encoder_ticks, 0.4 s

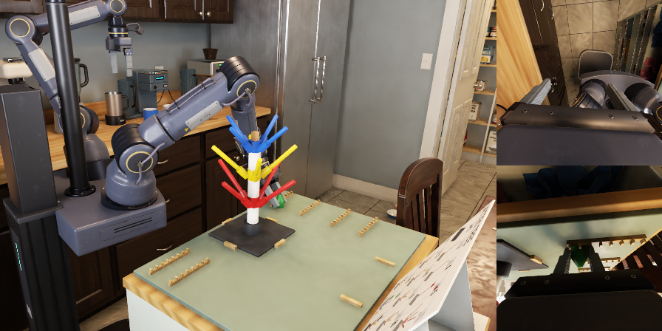R joints 15 49 15 103 -88 66 142, 485 -348 29, 10 -61 -79, 99 17 -1, 32. L joints -33 -18 -6 99 -21 107 23, 251 251 407, 0 0 -100, 0 -100 0, 110. Torso joints 585. Base. Camera -404 -1168 580, 64 70 -33, 74 -67 2
2222,2601,2221,3220,1042,2804,3659,32,1670,1846,1975,3174,1812,3268,2304,110,585,0,0,2048

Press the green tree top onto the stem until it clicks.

2222,2596,2222,3221,1045,2805,3655,0,1667,1851,1976,3174,1815,3265,2298,110,585,0,0,2048
